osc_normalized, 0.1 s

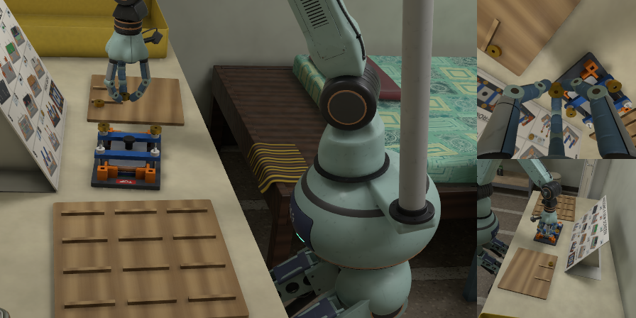R 409 -207 104, 0 -1 -100, -11 99 -1, 20, tips 0 -18 147, 15 9 147, -16 9 147. Base. Camera 607 1414 837, -25 -85 -47, -97 23 11

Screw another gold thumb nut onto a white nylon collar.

[0.064, 0.158, 0.002, -0.001, 0.005, 0.269, 0.93, 0.000, 0.000, 0.000, 0.000, 0.000, 0.000, 0.000, 0.000, 0.000, 0.000, 0.000, 0.000]
